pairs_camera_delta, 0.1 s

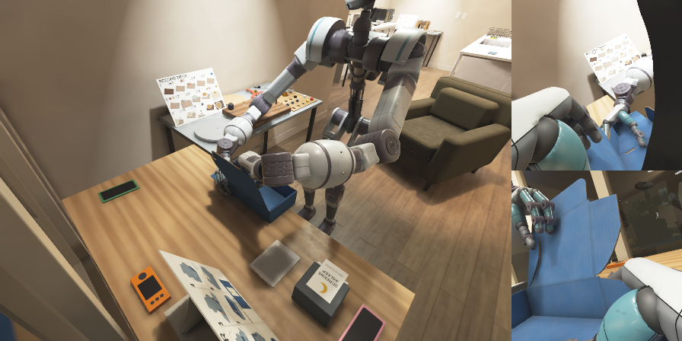R -92 78 1097, 53 82 -19, -55 17 -82, 66, tips 46 21 152, 29 109 154, 6 106 154. L -19 30 862, -10 56 82, 61 69 -39, 48, tips 23 -25 153, 30 -93 155, 6 -93 155. Base. Camera 751, 4 -79 -62

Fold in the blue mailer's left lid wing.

R: position x=-1 y=+11 z=+11 rotation rx=-0.2 ry=-1.7 rz=+1.4 grip=+10 thumb thumb_x=-25 thumb_y=-12 thumb_z=+1 index index_x=+1 index_y=-5 index_z=+0 middle middle_x=+0 middle_y=+0 middle_z=+0 | L: position x=-2 y=+1 z=+1 rotation rx=-0.3 ry=-0.3 rz=+0.3 grip=-3 thumb thumb_x=-3 thumb_y=-2 thumb_z=+0 index index_x=+0 index_y=+3 index_z=+0 middle middle_x=+0 middle_y=+2 middle_z=+0 | base forward=+0 left=+0 turn_left=+0.0
